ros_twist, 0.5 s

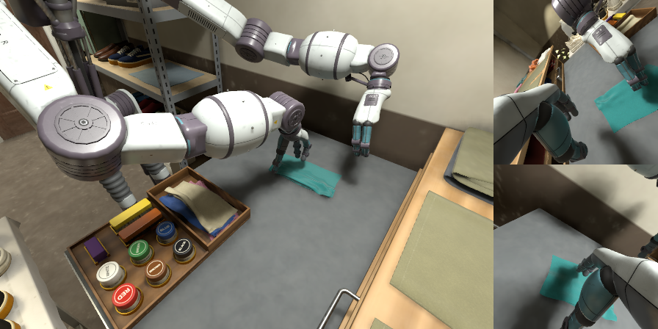R 597 221 73, -5 -13 -99, 28 95 -13, 119, tips 22 -14 152, 30 128 154, 6 130 155. L 806 322 154, 22 0 -98, 2 100 1, 61, tips 21 -17 153, 30 -99 155, 6 -99 155. Base. Camera 804 -412 606, -39 66 -64, 87 50 -2

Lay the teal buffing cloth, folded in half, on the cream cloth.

right_twist: {linear: {x: 0.027, y: 0.018, z: -0.061}, angular: {x: -0.03, y: 0.00, z: -0.02}}
right_gripper: {position: 0.119}
right_thumb: {thumb_x: 0.000, thumb_y: 0.000, thumb_z: 0.000}
right_index: {index_x: 0.000, index_y: 0.000, index_z: 0.000}
right_middle: {middle_x: 0.000, middle_y: 0.000, middle_z: 0.000}
left_twist: {linear: {x: 0.000, y: 0.000, z: 0.000}, angular: {x: 0.00, y: 0.00, z: 0.00}}
left_gripper: {position: 0.062}
left_thumb: {thumb_x: 0.000, thumb_y: 0.000, thumb_z: 0.000}
left_index: {index_x: 0.000, index_y: 0.000, index_z: 0.000}
left_middle: {middle_x: 0.000, middle_y: 0.000, middle_z: 0.000}
cmd_vel: {linear: {x: 0.000, y: 0.000}, angular: {z: 0.000}}
